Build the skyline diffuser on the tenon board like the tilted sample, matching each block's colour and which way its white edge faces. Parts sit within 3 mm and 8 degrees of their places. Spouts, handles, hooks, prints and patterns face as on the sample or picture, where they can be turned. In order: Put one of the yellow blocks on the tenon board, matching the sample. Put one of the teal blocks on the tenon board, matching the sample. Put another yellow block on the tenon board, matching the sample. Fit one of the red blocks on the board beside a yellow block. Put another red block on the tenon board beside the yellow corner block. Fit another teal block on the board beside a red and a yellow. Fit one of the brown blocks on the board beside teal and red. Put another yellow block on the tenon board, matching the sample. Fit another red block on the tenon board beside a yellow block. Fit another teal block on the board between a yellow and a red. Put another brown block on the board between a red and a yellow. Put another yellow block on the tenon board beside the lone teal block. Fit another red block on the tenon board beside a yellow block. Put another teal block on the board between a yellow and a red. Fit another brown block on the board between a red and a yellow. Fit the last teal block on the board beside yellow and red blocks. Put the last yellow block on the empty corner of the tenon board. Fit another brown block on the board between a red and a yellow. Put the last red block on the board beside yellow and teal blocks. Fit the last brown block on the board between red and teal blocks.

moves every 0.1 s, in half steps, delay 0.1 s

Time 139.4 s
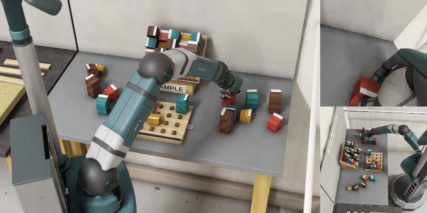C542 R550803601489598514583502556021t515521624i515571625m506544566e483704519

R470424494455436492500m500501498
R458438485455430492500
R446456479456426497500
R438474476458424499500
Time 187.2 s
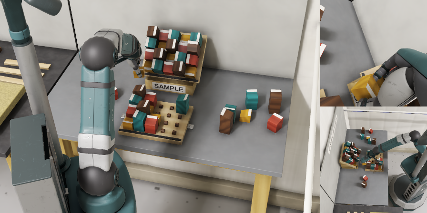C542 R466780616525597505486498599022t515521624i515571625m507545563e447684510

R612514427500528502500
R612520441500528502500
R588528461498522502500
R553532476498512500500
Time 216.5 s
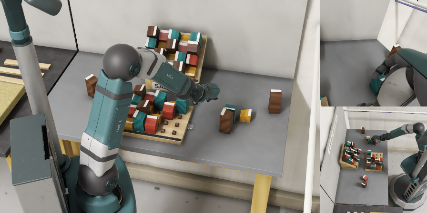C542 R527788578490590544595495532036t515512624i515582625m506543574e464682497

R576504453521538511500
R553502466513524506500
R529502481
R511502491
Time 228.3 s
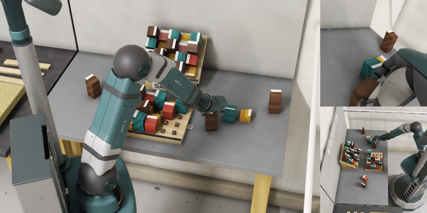C542 R530797573488593536595500532024t515519624i515573625m506543570e469685500

R499498506468458484500
R499498508470454482500
R497498508472454480500
R495498505474454479500
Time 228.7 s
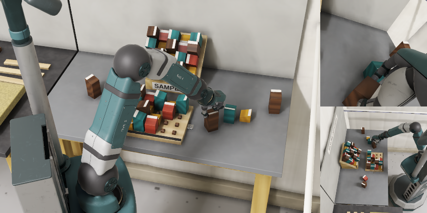C542 R530797574492599512581499558023t515519624i515573625m506543569e469685501

R495498505475452477500
R493500505477452475500
R493500505481454473500
R494500503485460476500
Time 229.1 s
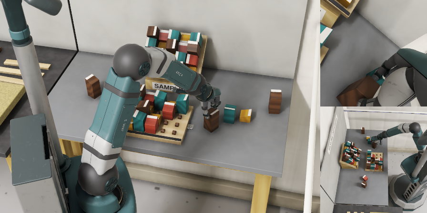C542 R530797574506600496560500580023t515520624i515573625m506543569e468686502

R496500501488470480500
R498500500493482489500
R498500500
hold
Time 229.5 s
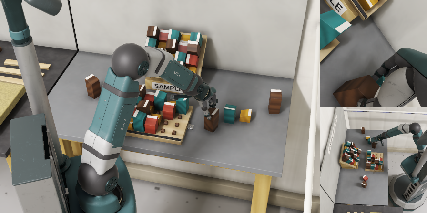C542 R530797574522597490540500592023t515520624i515572625m506543569e468685503

hold
R500498500t501505500i501495500
R498494500t501510499i502490499m500501499
R490480499t501516497i502485497m500501498
R476464497500498500500m500500497
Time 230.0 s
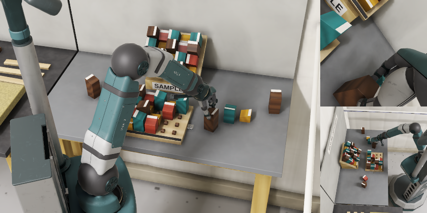C542 R530797574522597490540500592023t516520624i515572625m506543569e467685502

R440450495502492500500t501517496i501484496m500500497
R406444492502488502500m500500497
R387444498500484504500
R386446510500482504500m500501498
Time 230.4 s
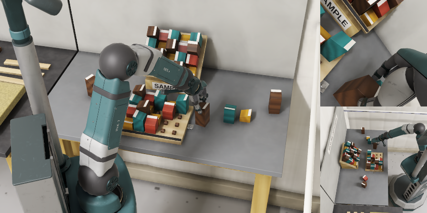C542 R521789573522597492537499593021t515521624i515571625m506544565e458680495

R389448530500480504500
R391446547501478504500
R398446562500478504500
R407448567500478504500
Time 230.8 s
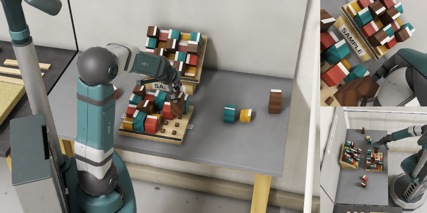C542 R499778577521598495524500597022t515521624i515571625m506545563e448676486

R428460560500484504500
R450472542500490502500
R473486523
R489494511502498500500
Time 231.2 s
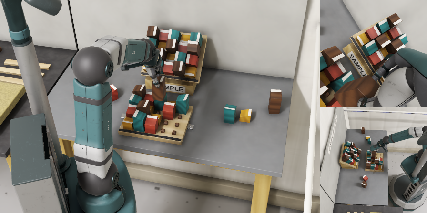C542 R482768589519598497510501599022t515521624i515571625m506545563e446676487

hold
hold
hold
hold
R500508498
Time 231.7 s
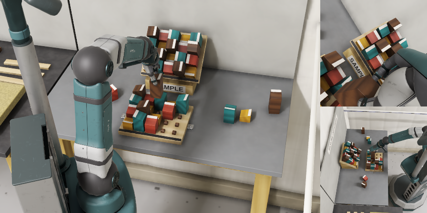C542 R481768590519598498509500600022t515521624i515571625m506545563e446676488

R500516498502502502500
R500522500
R500526500
R500536500500500500500
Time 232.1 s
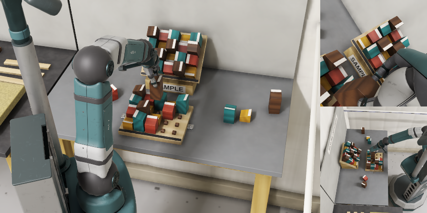C542 R481770590518598499510499599022t515521624i515571625m506545563e446676489

R500546498
R500550498
R500552500
R500552500
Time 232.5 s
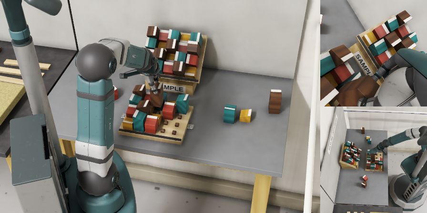C542 R481779590518598499510500599022t515521624i515571625m506545563e447678493

R500548500
R500536500
R500524500
R500512498
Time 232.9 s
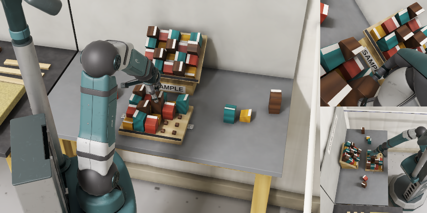C542 R481789590518598499510500599022t515521624i515571625m506545563e450680499

hold
hold
hold
R500502500t501520495i503480495
R500506500t502532490i505469489m500500501
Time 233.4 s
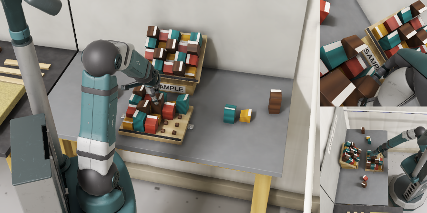C542 R481791590518598499510499599022t515521624i515571625m506545563e450680500

R500512500t503537487i506464486
R500518500t504537486i506464485m501500500
R498522500t505537486m500500499
R498524500
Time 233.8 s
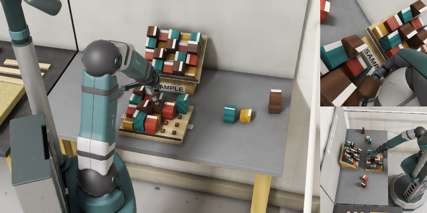C542 R481792590518598499510499599020t513522624i515571625m506545564e450680501

R498522498
hold
hold
R500510498t504528491i504472490
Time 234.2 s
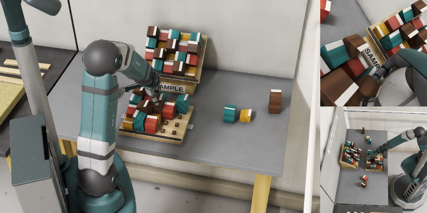C542 R481793590518598500510498599020t513522624i515571625m506545563e450680501

R500502500t501510498i501490498
R500500500t500499500i500501500
R500496500t500497500i500503500
R500472500t500496500i500505500
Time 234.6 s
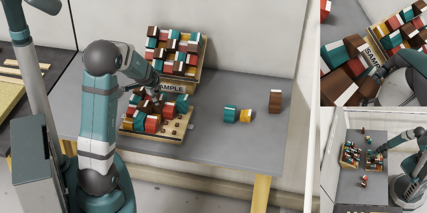C542 R480792590518598499510499599023t513520624i514572625m506545563e450680501

R500450502500502502500t501493500i501507500m500499505
R504456513503514510500t502494500i501505500m500499506
R511480526506528519500t502497500m500500506
R516500536507534523500t501500500m500500506
